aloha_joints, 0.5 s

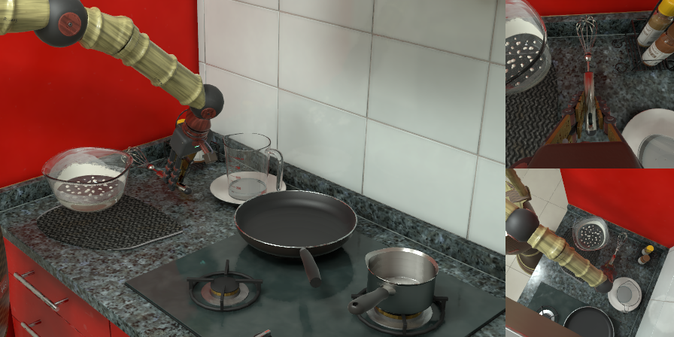R joints -38 35 61 35 35 58 -118, 479 525 46, -34 34 -87, 71 71 0, 21. Torso joints 393. Camera 771 -1302 898, -5 91 -41, 100 5 0
[-0.668, 0.609, 1.072, 0.603, 0.605, 1.009, -2.061, 0.16, 0.393]

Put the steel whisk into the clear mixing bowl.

[-0.663, 0.229, 1.209, 0.814, 0.542, 0.993, -1.973, 0.00, 0.392]
